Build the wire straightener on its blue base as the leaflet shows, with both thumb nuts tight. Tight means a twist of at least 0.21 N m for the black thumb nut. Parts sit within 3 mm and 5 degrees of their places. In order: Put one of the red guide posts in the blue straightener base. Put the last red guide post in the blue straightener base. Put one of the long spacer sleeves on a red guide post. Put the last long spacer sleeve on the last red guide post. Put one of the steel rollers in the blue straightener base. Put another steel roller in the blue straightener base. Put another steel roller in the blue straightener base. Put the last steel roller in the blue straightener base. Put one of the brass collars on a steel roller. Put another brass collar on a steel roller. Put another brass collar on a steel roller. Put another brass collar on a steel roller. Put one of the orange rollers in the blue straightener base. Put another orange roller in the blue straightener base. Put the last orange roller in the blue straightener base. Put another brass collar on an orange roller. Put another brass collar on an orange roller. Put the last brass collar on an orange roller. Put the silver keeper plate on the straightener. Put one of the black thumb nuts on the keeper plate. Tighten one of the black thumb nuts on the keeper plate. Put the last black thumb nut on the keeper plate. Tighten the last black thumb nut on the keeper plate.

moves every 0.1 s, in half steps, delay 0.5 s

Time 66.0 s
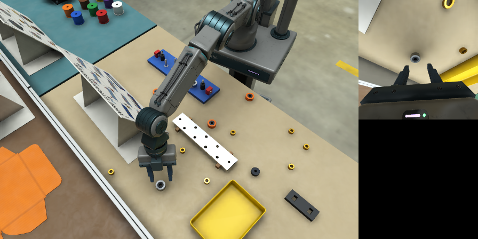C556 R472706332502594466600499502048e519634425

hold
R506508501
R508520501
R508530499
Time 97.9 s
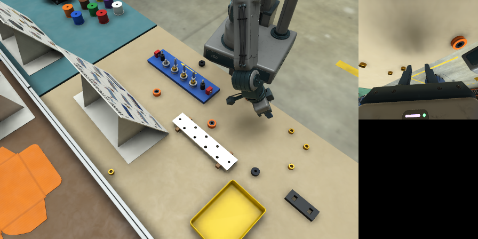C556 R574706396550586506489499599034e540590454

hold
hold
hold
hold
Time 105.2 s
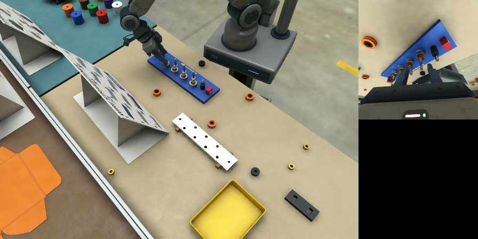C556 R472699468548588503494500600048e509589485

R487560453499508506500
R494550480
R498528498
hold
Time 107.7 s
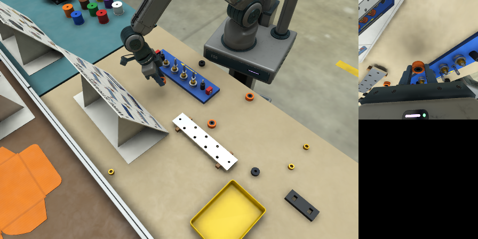C556 R472701439534594503488501599033e512591474

R534524515502482498500
R513518505502494498500
R504510502500496500500
R502504502
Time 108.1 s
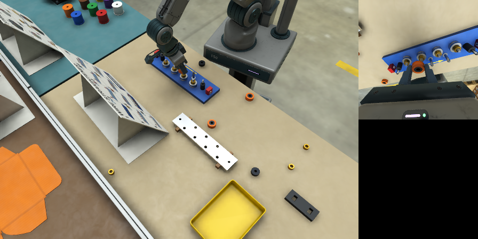C556 R494696449528594518445500584033e527582480

hold
hold
hold
R500500498
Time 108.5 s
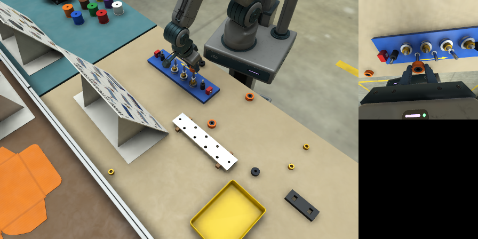C556 R503700453525594524431500572033e531580481

R498502496
R498506496
R500510498
R500514500
R500514500
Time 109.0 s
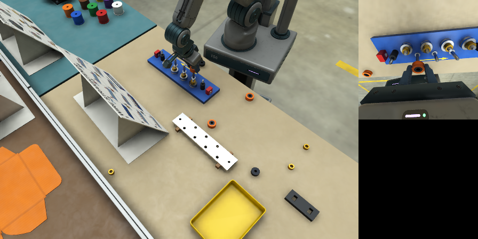C556 R503701453524594524430500571033e531580481

hold
R500502500
R500500500
hold
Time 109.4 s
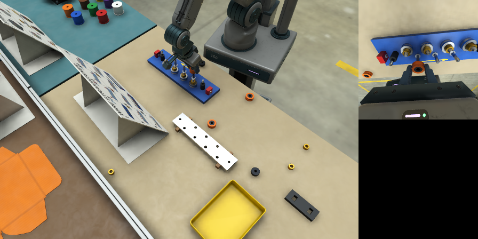C556 R503702452524594524430500571033e530581480

R500502500
R500514500
R500530500
R500536500
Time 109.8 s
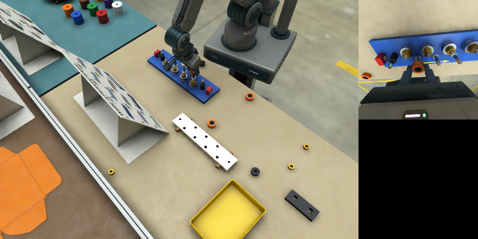C556 R503704452524594524430500571033e529581479

R500532500
R500522500
R500510500500500500514
R500502500500500500506
hold
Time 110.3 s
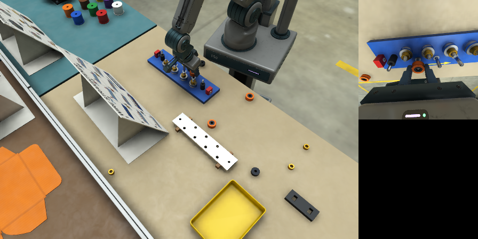C556 R503707452524594524430500571033e527583477

hold
R500498500
R500478500
R500456500
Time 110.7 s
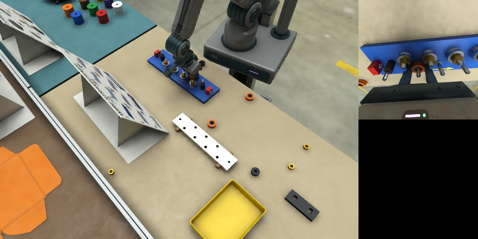C556 R503712452524594524430500571038e524585475

R502442496500502500500
R505442485500506500509
R513454452500518500500
R522468419500528498500
R528484395502534498500
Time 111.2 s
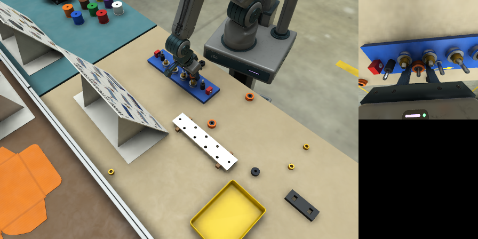C556 R503710452524594524430500571039e525584476

R531494384502538500500
R533502382500540500500
R533506382500538500500
R531512380500538498500
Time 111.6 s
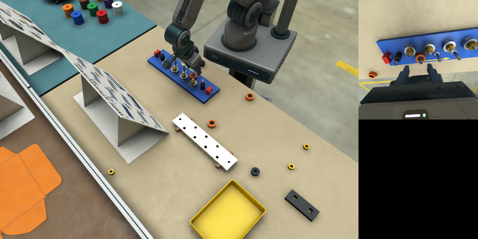C556 R504699448525594522435500576048e531580480

R529520383498536498500
R526538395498532500500
R523552411498526500500
R514554442498516500500
